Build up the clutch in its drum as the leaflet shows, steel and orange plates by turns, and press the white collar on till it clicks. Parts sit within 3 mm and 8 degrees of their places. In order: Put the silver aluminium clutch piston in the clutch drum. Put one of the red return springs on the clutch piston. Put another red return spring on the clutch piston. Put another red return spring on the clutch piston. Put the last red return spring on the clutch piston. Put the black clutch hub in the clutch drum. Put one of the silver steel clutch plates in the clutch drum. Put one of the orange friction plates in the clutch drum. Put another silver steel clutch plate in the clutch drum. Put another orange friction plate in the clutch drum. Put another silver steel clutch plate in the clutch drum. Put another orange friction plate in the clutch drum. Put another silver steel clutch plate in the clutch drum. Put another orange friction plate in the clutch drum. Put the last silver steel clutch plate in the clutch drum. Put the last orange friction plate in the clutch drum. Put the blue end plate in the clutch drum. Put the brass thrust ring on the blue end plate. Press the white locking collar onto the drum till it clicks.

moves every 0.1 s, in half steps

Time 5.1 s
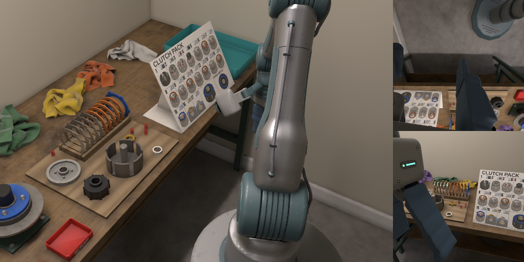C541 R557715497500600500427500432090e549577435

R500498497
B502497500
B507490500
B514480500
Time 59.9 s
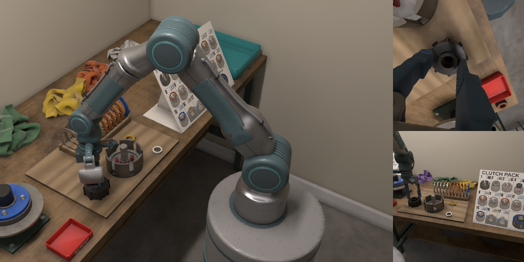C541 R432764483501600492517492402048e492627471

R502518500
R504508501
R504500501
hold
R502496500500500502483
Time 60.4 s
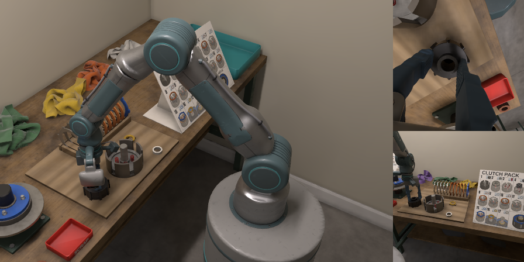C541 R432766483501600492517492402048e491629471

hold
hold
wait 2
R502498500502500500491
hold
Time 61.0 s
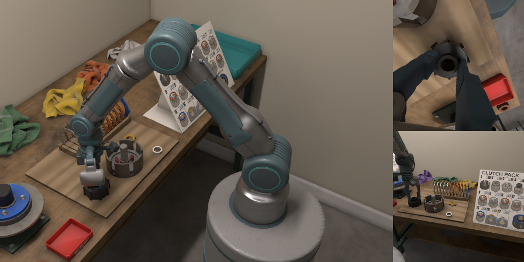C541 R432766483501600492517492402039e491629471

hold
R502486500
R502470500
R502444500
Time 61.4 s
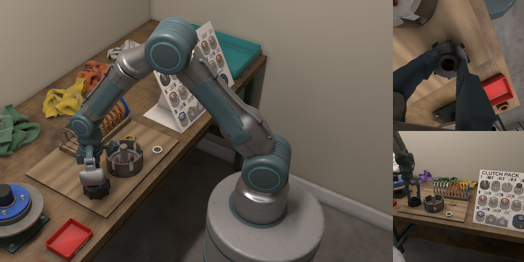C541 R432764483501600493517493402039e492628471

R504422501
R507398505500502500500
R511392516
R528416546500506500500
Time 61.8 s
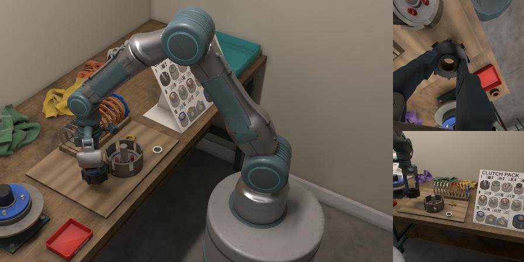C541 R433745484501600492516492402039e503619469

R548450575500510500500
R556476592500512500500
R558490593502514500500
R549494582502512500500
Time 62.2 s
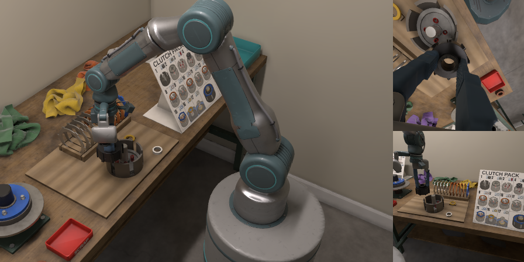C541 R443740502500600491507492401039e511616476

R543494566502508498500
R531494546502506498500
R521494529
R509494514502502500500
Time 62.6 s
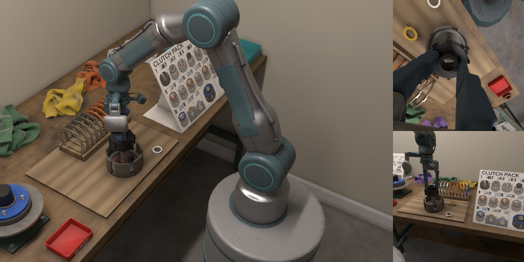C541 R450740513500600492503492400039e514616480

hold
hold
hold
R502500500504496498500
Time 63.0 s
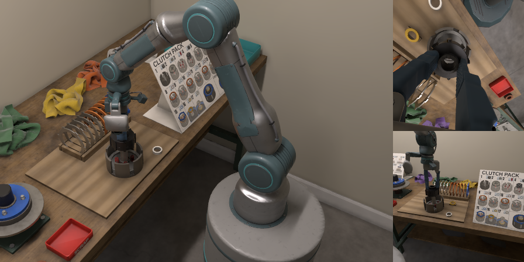C541 R450740514500600492502492400039e514616480

R502508500506494496500
R502514500
R504520498502498498500
R504530500
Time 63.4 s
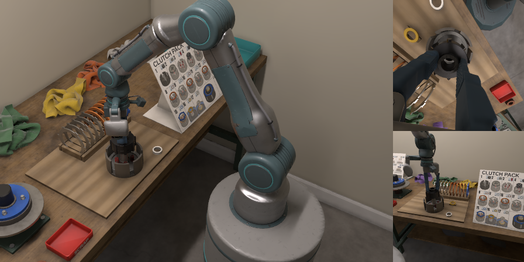C541 R450745514503600494505494400039e511617481

R502540500
R502544500
R502542500
R502534500
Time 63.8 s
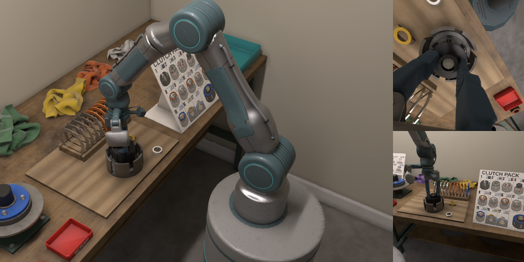C541 R450755514503600494505494400039e505622484

R502524500
R502508500
hold
hold
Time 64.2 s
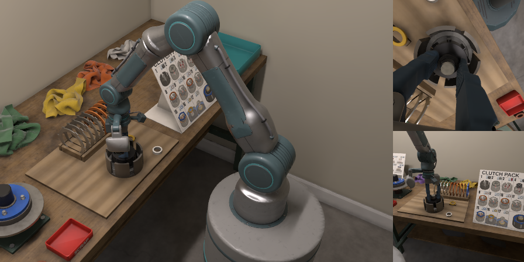C541 R450760514503600494505494400039e503623485

R502498500502500500510
R502498500502500500508
hold
hold
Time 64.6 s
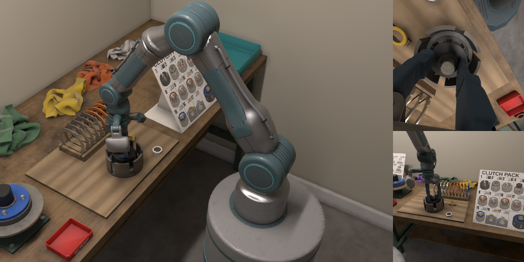C541 R450760514503600495505495400047e503624485

hold
hold
R504484498
R502468496
R502444498
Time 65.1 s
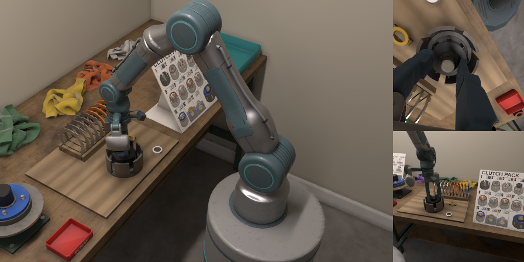C541 R450757513503600495505495400047e505622484

R494426508500504500500
R468428530500516500500
R439442555502528500461
R417466571502536500500
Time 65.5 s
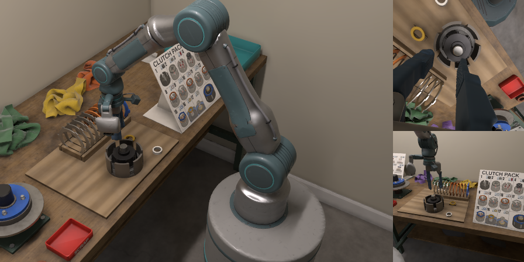C541 R443742520502600496494496400047e507621483

R410486577504540500500
R409498578504542501500
R412502577505542503500
R422504568505536503500
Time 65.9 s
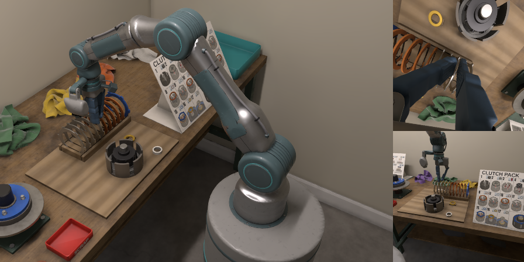C541 R423741537501600497464498407006e495634493

R438508556504530500500
R458512539503520501500
R475514522502512504500
R491508509
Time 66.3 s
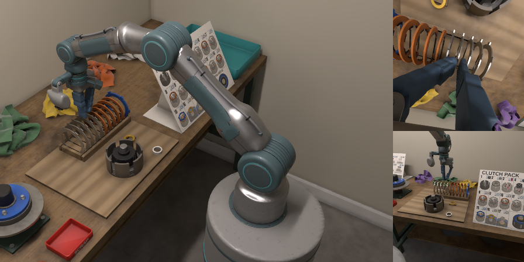C541 R413744546501600498449499414006e487644498

hold
hold
hold
R502508499
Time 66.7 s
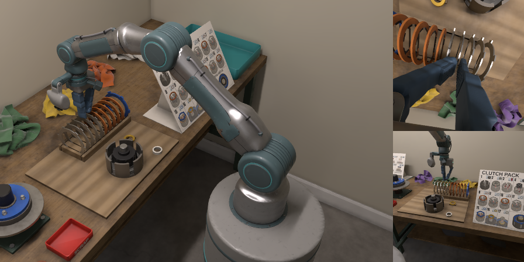C541 R412744546500600499449499414006e487645498

R501520497
R501528497501500502500
R502530499
R503528498
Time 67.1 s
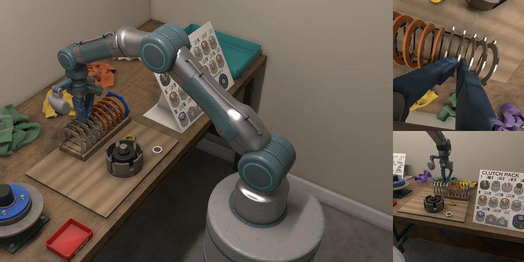C541 R412750546500600499449499414006e486646499

R503522501
R503510501
R503500501501500502494
hold
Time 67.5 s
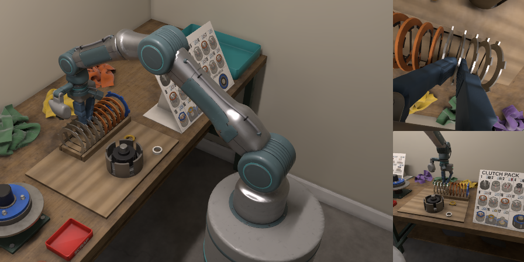C541 R412754546499600499449499414006e485648499

R505496501
hold
hold
R503498501
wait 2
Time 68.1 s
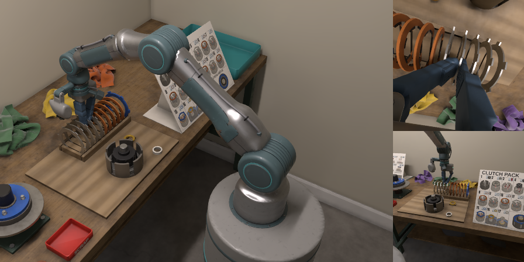C541 R412754546499600499449499414002e485648500

hold
R502484499
R502466499
R504438500
R508420498498500501500
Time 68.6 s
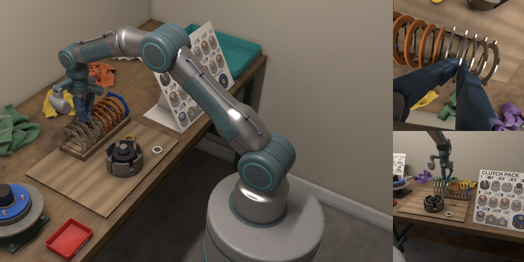C541 R412749546499600499449499414002e487645498

R522408490489504509500
R539408479479510519500
R559430469467516534500
R570460460458520541500
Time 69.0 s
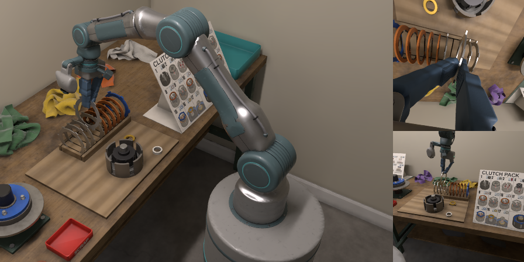C541 R418731543488599490445485418002e501631497

R575482458455522543500
R573490457454522542500
R573490456454520544500
R575490460453520544500
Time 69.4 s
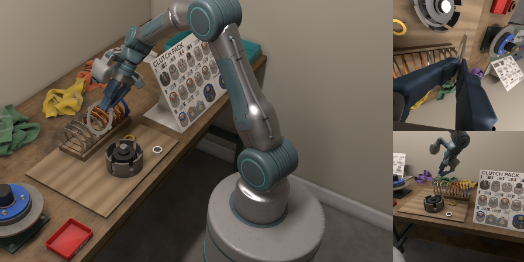C541 R435727533450578462447438442003e518621498

R576494462455520543500
R576504462456520544500
R571530465458520540500
R561556473463518535500
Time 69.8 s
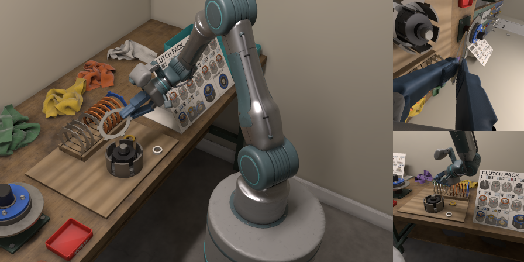C541 R451729525423543453465410475002e527623508

R538574482476510522500
R518578490489504510500
R506562494
R502540497
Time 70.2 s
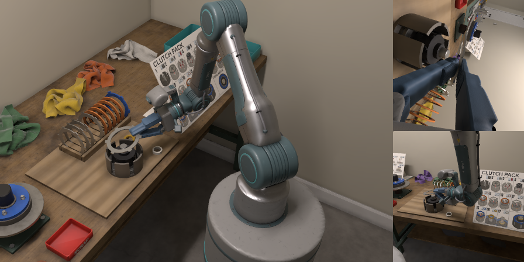C541 R457745523416528453475404488002e524637524

R500518496
R500502496500500500500
hold
hold
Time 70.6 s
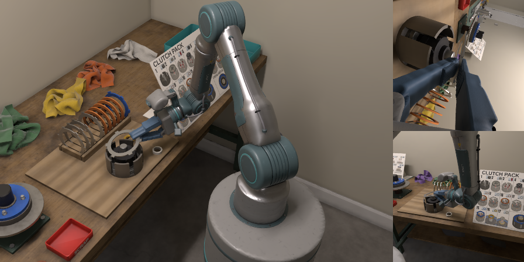C541 R457747523416528453475404487002e524639525

hold
hold
R499498497
R498498496
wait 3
R502506497
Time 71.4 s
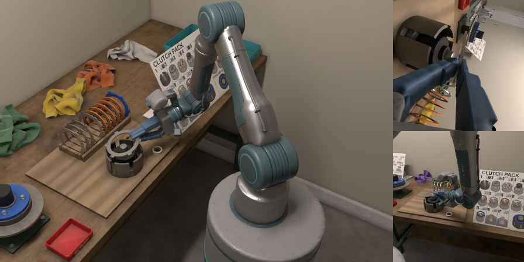C541 R456747522417528453475404487002e523639525

R500514496503500499500
R499522497503498499500
R499524497501498498500
R501520498
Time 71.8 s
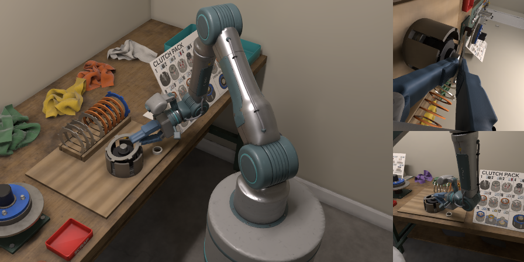C541 R456752522417530452474404486002e522642527

R501512498503500499510
R501506498
R501500498500500500500
hold
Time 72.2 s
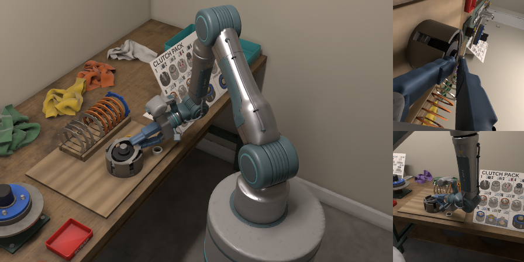C541 R456753522417530452474405485011e521643528

hold
R501506498500500500497
hold
hold
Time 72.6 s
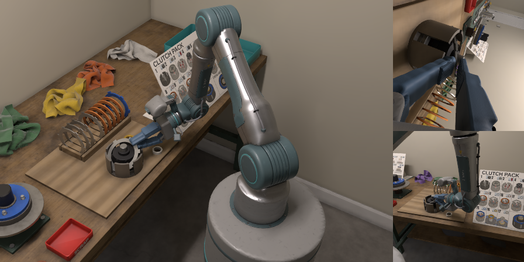C541 R456754522417530452474405486007e521643528

hold
hold
R511496504508502486500
R521496508517502468500
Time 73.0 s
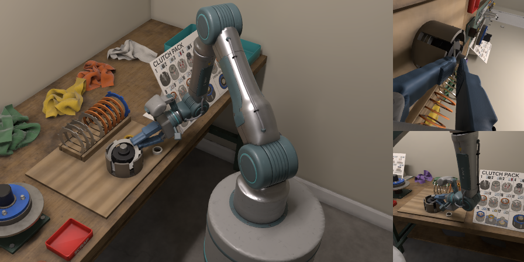C541 R458754523419538454467407482007e522641527

R515498502529500447500
R505508496539500428500
R499514495544500424500
R501518498540500431500
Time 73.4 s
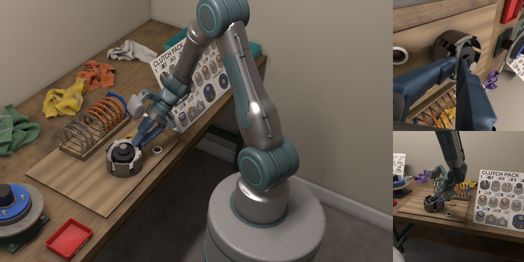C541 R460756523451582471428443461007e522623504

R507520504531500446500
R510520506525500461500
R513518505518500469500
R513512505515500474500
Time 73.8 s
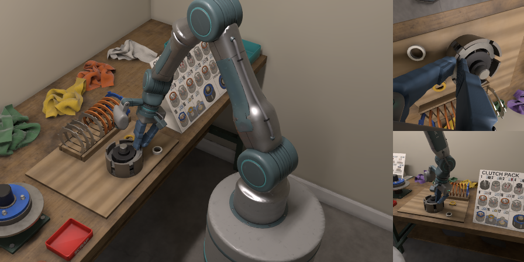C541 R461760524474595484416470454007e517620495

R512508502512500479500
R506504501510500483500
hold
hold
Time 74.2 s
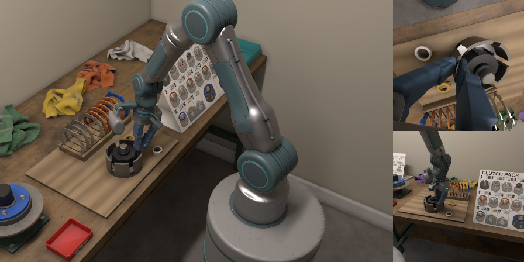C541 R462761525486599491414484452007e513621493

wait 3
R503498499
R504498500
hold
hold
R501480498505500491500
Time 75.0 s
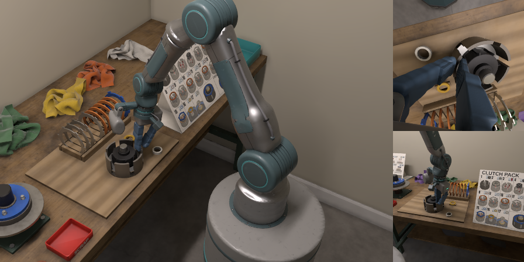C541 R462761525487599491413484452007e514621493

R500464500510500483500
R500458500509500489500
R498460503503498495500
R492444518501494498500
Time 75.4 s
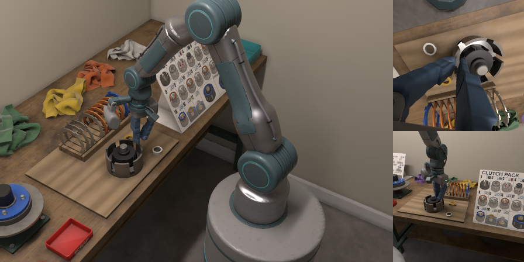C541 R461752526494600496413493451007e515618488

R479434536501490498500
R462444568503480499500
R445464596504472498500
R437484609502470497500
